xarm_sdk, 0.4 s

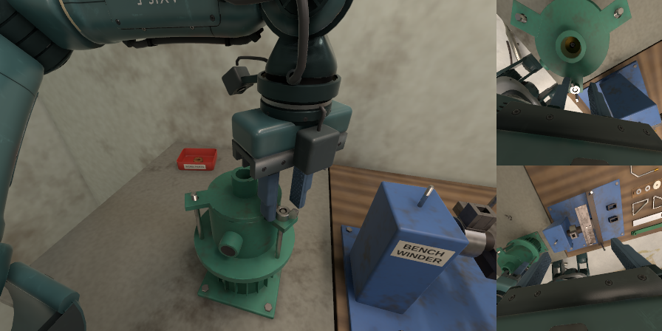R 423 -200 382, 0 0 -100, 0 -100 0, 110. L 312 63 226, 1 -1 -100, 76 -65 1, 34. Base. Head 21 34. Camera 112 33 418, 77 30 -57, 36 -93 0
right.set_servo_cartesian([422.7, -200.4, 381.5, 180.0, 0.0, 0.0])
right.set_gripper_position(850)
left.set_servo_cartesian([311.8, 62.6, 226.1, 179.3, -0.1, 49.6])
left.set_gripper_position(265)
base.move(0.0, 0.0, 0.0)
head.move(21.2, 34.4)

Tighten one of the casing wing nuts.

right.set_servo_cartesian([422.5, -201.1, 381.5, 180.0, 0.0, 0.0])
left.set_servo_cartesian([303.0, 60.3, 226.1, 179.6, -0.3, 49.6])
base.move(0.2, 0.2, 0.0)
